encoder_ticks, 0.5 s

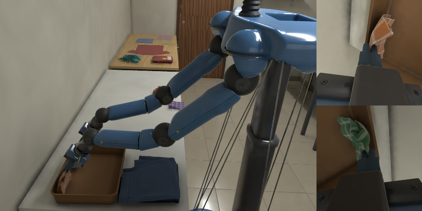R joints -17 44 39 -13 -48 -68, 776 -48 131, 60 0 -80, 80 0 60, 3. L joints -7 39 48 -6 -51 -80, 779 145 131, 60 0 -80, -80 -1 -60, 3. Torso joints 762. Base. Camera 322 1078 950, 4 -89 -45, -100 -5 2
1860,2545,2488,1899,1505,1279,3,1966,2486,2598,1982,1472,1136,3,762,0,0,2048

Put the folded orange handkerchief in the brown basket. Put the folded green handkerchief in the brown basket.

1854,2516,2466,1885,1552,1302,1,1963,2455,2579,1977,1521,1146,2,762,0,0,2048
